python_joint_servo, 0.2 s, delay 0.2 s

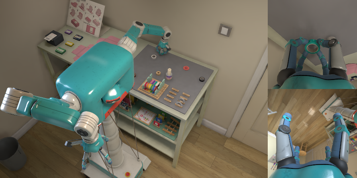R joints 5 146 7 107 -33 84 107, 317 -385 509, 0 0 -100, 0 100 0, 126, tips 0 -73 123, 72 0 123, 0 72 123, -72 0 123. L joints -42 66 20 58 -96 70 -128, -10 787 51, -12 -3 -99, 28 -96 0, 35, tips 0 24 123, 24 0 123, 0 -24 123, -25 0 123. Torso joints 590. Base. Camera 733 -674 1443, -38 53 -75, 83 55 -3
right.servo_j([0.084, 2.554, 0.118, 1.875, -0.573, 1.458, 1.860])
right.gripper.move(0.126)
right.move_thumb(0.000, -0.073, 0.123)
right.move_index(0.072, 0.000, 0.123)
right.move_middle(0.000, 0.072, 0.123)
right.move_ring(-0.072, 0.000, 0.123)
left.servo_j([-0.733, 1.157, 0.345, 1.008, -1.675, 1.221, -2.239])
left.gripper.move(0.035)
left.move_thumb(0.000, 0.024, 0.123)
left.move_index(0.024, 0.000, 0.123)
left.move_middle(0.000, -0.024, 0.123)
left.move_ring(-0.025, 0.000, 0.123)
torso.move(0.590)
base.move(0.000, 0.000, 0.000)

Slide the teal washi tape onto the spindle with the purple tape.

right.servo_j([0.086, 2.553, 0.117, 1.876, -0.573, 1.458, 1.860])
left.servo_j([-0.715, 1.246, 0.288, 1.284, -1.674, 1.357, -2.058])
left.gripper.move(0.020)
left.move_thumb(0.000, 0.018, 0.120)
left.move_index(0.013, 0.000, 0.119)
left.move_middle(0.000, -0.014, 0.119)
left.move_ring(-0.014, 0.000, 0.119)
